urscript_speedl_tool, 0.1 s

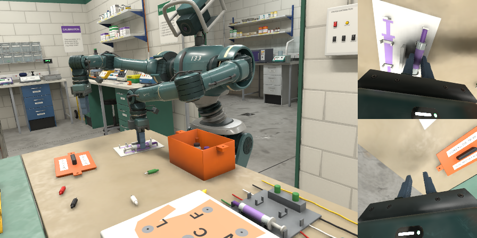R -425 215 1160, 0 100 1, 5 1 -100, 30. L -181 361 1070, 0 100 -1, 45 -1 -89, 19. Base. Camera 383, -2 24 97, 100 7 0

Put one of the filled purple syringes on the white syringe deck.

speedl(in_tool([0.000, 0.000, 0.000, 0.00, 0.00, 0.00]), a=5) # right
rq_move(186) # right
speedl(in_tool([0.000, 0.000, 0.000, 0.00, 0.00, 0.00]), a=5) # left
rq_move(186) # left
set_base([0.000, 0.000, 0.00])
